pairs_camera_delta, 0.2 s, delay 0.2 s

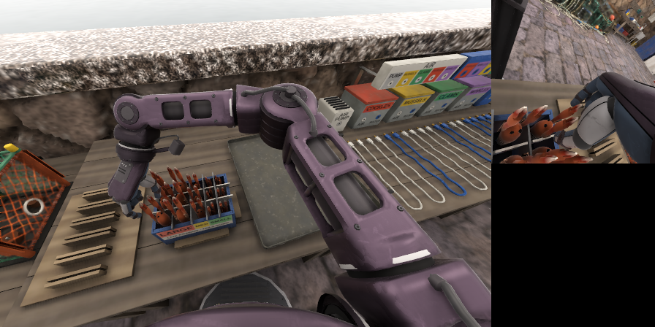R -224 94 374, 2 66 75, -47 67 -58, 27, tips 13 12 105, 12 66 105, 6 36 60, -8 34 52, -18 33 46. Base. Head -1 50. Camera 522, 0 -64 -77

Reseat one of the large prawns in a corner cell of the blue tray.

position x=-2 y=-21 z=-23 grip=+1 thumb thumb_x=+0 thumb_y=+0 thumb_z=+0 index index_x=+0 index_y=+1 index_z=+0 middle middle_x=+0 middle_y=+0 middle_z=+3 ring ring_x=+0 ring_y=+0 ring_z=+3 little little_x=+1 little_y=-1 little_z=+2 | base forward=+0 left=+0 turn_left=+0.0
